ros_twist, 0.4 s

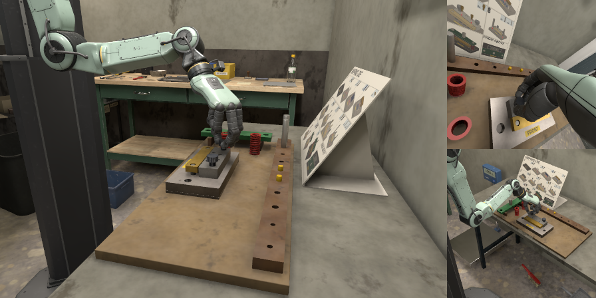R 410 405 96, 0 0 -100, 97 25 0, 17, tips 19 37 149, 31 73 150, 8 73 149, -13 52 68. Base. Camera 1065 107 321, -86 39 -33, 41 91 2

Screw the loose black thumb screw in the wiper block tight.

twist: {linear: {x: 0.000, y: 0.000, z: 0.000}, angular: {x: 0.01, y: 0.01, z: -1.43}}
gripper: {position: 0.003}
thumb: {thumb_x: 0.000, thumb_y: 0.000, thumb_z: 0.000}
index: {index_x: 0.000, index_y: 0.000, index_z: 0.000}
middle: {middle_x: 0.000, middle_y: 0.000, middle_z: 0.000}
ring: {ring_x: 0.000, ring_y: 0.000, ring_z: 0.000}
cmd_vel: {linear: {x: 0.000, y: 0.000}, angular: {z: 0.000}}
